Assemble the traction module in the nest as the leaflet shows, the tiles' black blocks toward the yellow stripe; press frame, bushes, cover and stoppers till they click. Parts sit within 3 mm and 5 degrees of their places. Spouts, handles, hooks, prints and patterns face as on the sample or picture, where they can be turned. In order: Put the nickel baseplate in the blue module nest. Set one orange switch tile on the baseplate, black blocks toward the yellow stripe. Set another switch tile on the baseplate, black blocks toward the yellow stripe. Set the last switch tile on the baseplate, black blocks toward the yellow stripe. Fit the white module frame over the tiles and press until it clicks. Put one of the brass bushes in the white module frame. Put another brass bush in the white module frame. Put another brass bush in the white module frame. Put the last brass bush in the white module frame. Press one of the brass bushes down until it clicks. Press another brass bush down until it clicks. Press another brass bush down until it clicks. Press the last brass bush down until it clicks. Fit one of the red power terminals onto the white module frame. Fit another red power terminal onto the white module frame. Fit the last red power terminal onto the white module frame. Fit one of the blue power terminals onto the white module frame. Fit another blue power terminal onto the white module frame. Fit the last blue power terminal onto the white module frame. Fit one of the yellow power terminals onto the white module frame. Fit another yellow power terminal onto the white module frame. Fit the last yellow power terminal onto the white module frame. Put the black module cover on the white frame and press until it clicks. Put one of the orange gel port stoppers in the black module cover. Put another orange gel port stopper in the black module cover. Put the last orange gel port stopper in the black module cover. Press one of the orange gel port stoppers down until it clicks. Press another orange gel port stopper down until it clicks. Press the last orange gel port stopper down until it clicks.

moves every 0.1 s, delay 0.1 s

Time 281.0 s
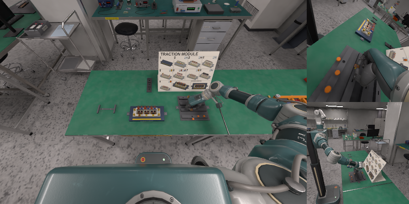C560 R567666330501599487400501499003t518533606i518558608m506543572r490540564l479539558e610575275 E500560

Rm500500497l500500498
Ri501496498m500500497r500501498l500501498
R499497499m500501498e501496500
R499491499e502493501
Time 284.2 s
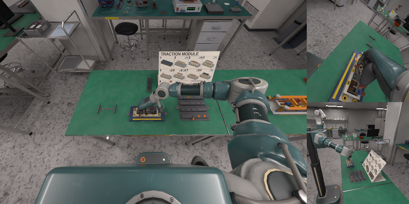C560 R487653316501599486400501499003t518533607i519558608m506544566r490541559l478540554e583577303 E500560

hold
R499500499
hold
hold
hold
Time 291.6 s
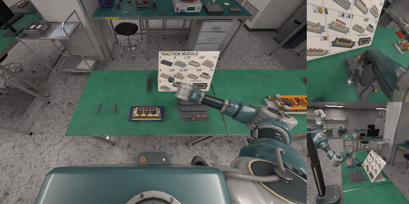C560 R550649346490599509579502561009t518530607i517564608m506543574r490540566l478539560e602588279 E500560

R515502506500518499500
R515501506500517500500
R514502506500517500500
R513503506500517500500
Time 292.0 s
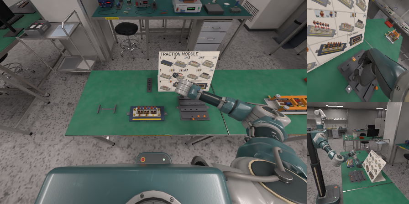C560 R557650349493599511593502536009t518530607i517564608m506543574r490540566l478539560e599590281 E500560

R513504505500516499500
R512504505500515499500
R512506505500515499500
R511509505501514500500
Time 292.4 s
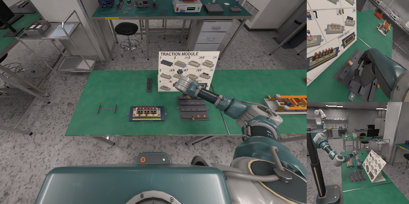C560 R562652351496599512598501517009t518530607i517564608m506543574r490540566l478539560e597592282 E500560

R510514504501513500500
R508518503500510500500
R503520502e493505503
R500516500
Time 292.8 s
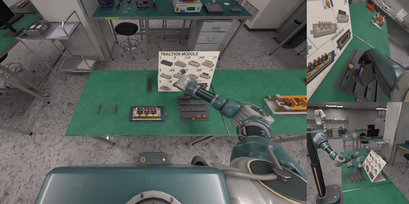C560 R566658353498599513600502501009t518530607i517564608m506543574r490540566l478539560e593595284 E500560

hold
R499501498
hold
hold
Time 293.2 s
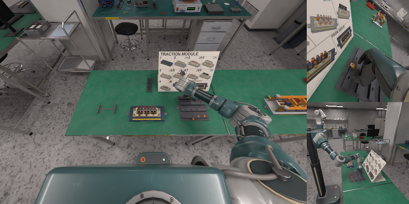C560 R567661353498599513600501501009t518530607i517564608m506543574r490540566l478539560e592596284 E500560

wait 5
R501504504
R503509508501500499500
R503511507
R501510503
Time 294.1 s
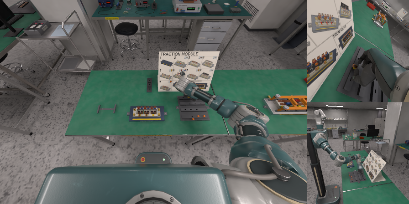C560 R568664355499599513600501501009t518530607i517564608m506543574r490540566l478539560e590597285 E500560

R500506500
hold
R499499499500500500500
hold
Rt500503500i501496500
Rt500505500i501494500
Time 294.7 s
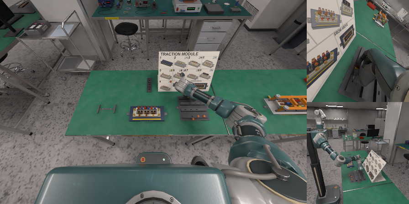C560 R568666355499599513600501501009t518530607i517564608m506543574r490540566l478539560e590597285 E500560

hold
Ri501494500
Rt500498499i500498499
Rt500500498i500497497m500500498r500501498l501500498
